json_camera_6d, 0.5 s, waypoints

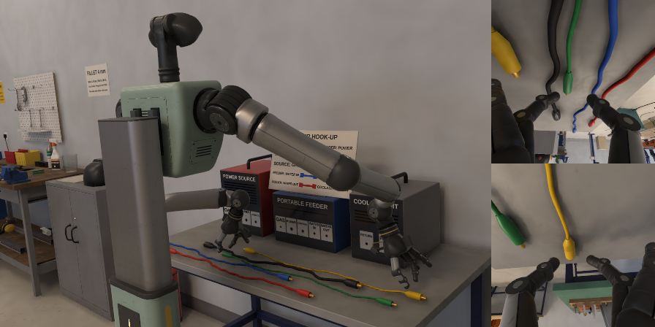R 513 363 1473, 36 92 -15, 70 -17 69, 42, tips 0 -31 145, 23 103 129, 0 29 147, -23 103 129. L -82 341 1928, -26 86 43, -69 15 -70, 42, tips 0 31 145, 23 -103 129, 0 -29 147, -23 -103 129. Base. Camera 680, -7 -99 -16
{"right": {"position": [0.513, 0.363, 1.473], "rotation": [-0.613, 0.356, 0.706, 0.701, -0.167, 0.693], "gripper": 0.042, "thumb": [0.000, -0.031, 0.145], "index": [0.023, 0.103, 0.129], "middle": [0.000, 0.029, 0.147], "ring": [-0.023, 0.103, 0.129]}, "left": {"position": [-0.082, 0.341, 1.928], "rotation": [0.672, 0.483, -0.561, -0.694, 0.147, -0.705], "gripper": 0.042, "thumb": [0.000, 0.031, 0.145], "index": [0.023, -0.103, 0.129], "middle": [0.000, -0.029, 0.147], "ring": [-0.023, -0.103, 0.129]}, "base": [0.000, 0.000, 0.000]}

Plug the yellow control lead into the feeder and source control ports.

{"right": {"position": [0.512, 0.365, 1.471], "rotation": [-0.617, 0.353, 0.703, 0.702, -0.158, 0.695], "gripper": 0.042, "thumb": [0.000, -0.031, 0.145], "index": [0.023, 0.103, 0.129], "middle": [0.000, 0.028, 0.147], "ring": [-0.023, 0.103, 0.129]}, "left": {"position": [-0.082, 0.341, 1.928], "rotation": [0.668, 0.480, -0.569, -0.701, 0.148, -0.698], "gripper": 0.043, "thumb": [0.000, 0.030, 0.145], "index": [0.023, -0.103, 0.129], "middle": [0.000, -0.029, 0.147], "ring": [-0.023, -0.104, 0.129]}, "base": [0.000, 0.000, 0.000]}
